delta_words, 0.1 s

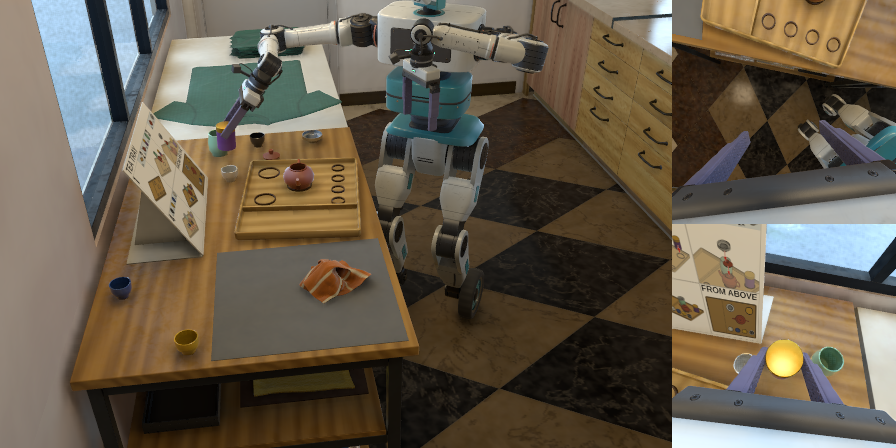R -386 916 2032, -61 78 -11, -16 1 99, 60. L 221 836 1899, 0 100 0, -44 0 90, 128. Base. Camera 1872, -2 53 85, 100 3 0

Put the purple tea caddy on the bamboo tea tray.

R right 47 down 13 near 25 tipaway 1 tipright 1 close 3 L right 0 tipaway 0 B500500500
